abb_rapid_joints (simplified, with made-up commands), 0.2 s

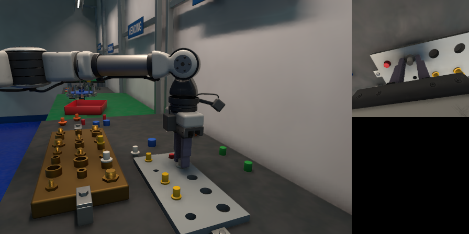R joints -35 93 88 71 87 92 146, 866 -6 32, 0 -1 -100, -4 -100 1, 26. Torso joints 586. Base. Camera 623 -459 256, 43 87 -23, 90 -44 3
MoveAbsJ [-35.2,93.1,88.3,70.8,87.0,92.2,146.4], v10, fine, tool0;
g_MoveTo 26.1;
Set_torso [585.9];
Set_base [0.0,0.0,0.0];

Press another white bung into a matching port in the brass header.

MoveAbsJ [-35.3,93.1,88.2,70.9,87.0,92.2,146.4], v10, fine, tool0;
g_MoveTo 0.1;
